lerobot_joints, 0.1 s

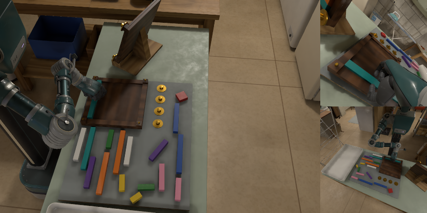R joints 58 20 -104 125 17 -99 104, 346 57 35, -2 -2 -100, 100 4 -2, 14, tips 17 26 106, 18 67 108, 6 43 74, -10 41 65, -21 39 59. Torso joints 731. Base. Camera 740 -774 1144, -6 59 -81, 99 10 -1
{"j1.pos": 57.5, "j2.pos": 20.3, "j3.pos": -103.6, "j4.pos": 124.8, "j5.pos": 16.5, "j6.pos": -99.5, "j7.pos": 103.6, "grip.pos": 14, "thumb_x.pos": 17.0, "thumb_y.pos": 26.4, "thumb_z.pos": 106.1, "index_x.pos": 17.6, "index_y.pos": 66.8, "index_z.pos": 108.2, "middle_x.pos": 6.2, "middle_y.pos": 43.2, "middle_z.pos": 74.2, "ring_x.pos": -9.9, "ring_y.pos": 41.1, "ring_z.pos": 65.1, "little_x.pos": -21.0, "little_y.pos": 38.8, "little_z.pos": 58.7, "t1.pos": 731.4, "forward.pos": 0.0, "left.pos": 0.0, "turn_left.pos": 0.0}

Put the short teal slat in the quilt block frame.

{"j1.pos": 57.7, "j2.pos": 20.2, "j3.pos": -103.3, "j4.pos": 125.2, "j5.pos": 16.9, "j6.pos": -99.9, "j7.pos": 103.5, "grip.pos": 14, "thumb_x.pos": 17.0, "thumb_y.pos": 26.3, "thumb_z.pos": 106.1, "index_x.pos": 17.6, "index_y.pos": 66.8, "index_z.pos": 108.1, "middle_x.pos": 6.2, "middle_y.pos": 43.3, "middle_z.pos": 74.4, "ring_x.pos": -9.9, "ring_y.pos": 40.1, "ring_z.pos": 65.8, "little_x.pos": -20.7, "little_y.pos": 38.9, "little_z.pos": 58.8, "t1.pos": 731.4, "forward.pos": -0.2, "left.pos": -0.2, "turn_left.pos": 0.0}
